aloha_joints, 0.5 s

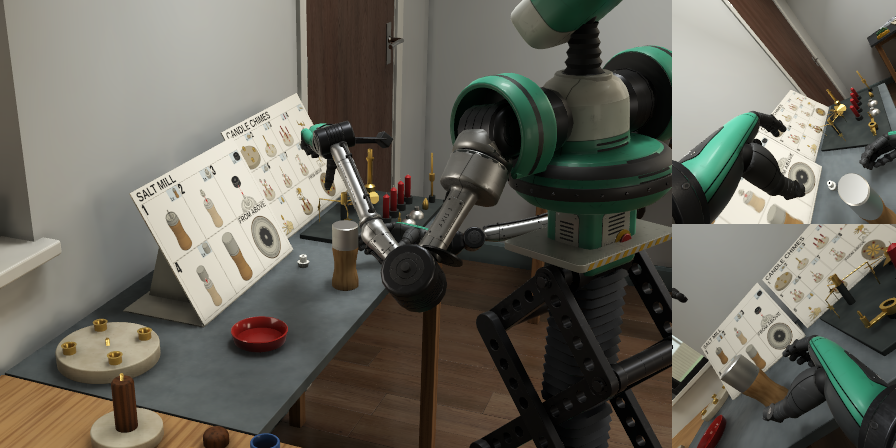R joints 22 18 -62 86 54 9 55, 425 161 75, 2 99 -10, 100 -2 5, 85, tips 15 -3 125, 21 96 126, 4 97 125, -12 98 122, -28 97 106. L joints -11 41 29 134 71 -58 -16, 442 283 280, 47 -21 -86, -75 42 -51, 85, tips 15 3 124, 23 -96 125, 6 -97 125, -10 -40 66, -21 -39 60. Torso joints 292. Base. Camera -1098 1409 899, 75 -56 -37, -60 -80 0
[-0.195, 0.718, 0.512, 2.346, 1.232, -1.005, -0.275, 0.88, 0.015, 0.003, 0.124, 0.023, -0.096, 0.125, 0.006, -0.097, 0.125, -0.010, -0.040, 0.066, -0.021, -0.039, 0.060, 0.380, 0.321, -1.084, 1.502, 0.937, 0.154, 0.967, 0.88, 0.015, -0.003, 0.125, 0.021, 0.096, 0.126, 0.004, 0.097, 0.125, -0.012, 0.098, 0.122, -0.028, 0.097, 0.106, 0.292, 0.000, 0.000, 0.000]

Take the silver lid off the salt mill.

[-0.169, 0.856, 0.396, 2.311, 1.360, -1.065, -0.551, 0.88, 0.015, 0.003, 0.124, 0.023, -0.096, 0.125, 0.006, -0.097, 0.125, -0.010, -0.040, 0.066, -0.021, -0.040, 0.060, 0.379, 0.321, -1.083, 1.502, 0.937, 0.154, 0.967, 0.89, 0.015, -0.003, 0.125, 0.021, 0.097, 0.126, 0.004, 0.097, 0.125, -0.012, 0.098, 0.122, -0.028, 0.097, 0.106, 0.292, 0.000, 0.000, 0.000]
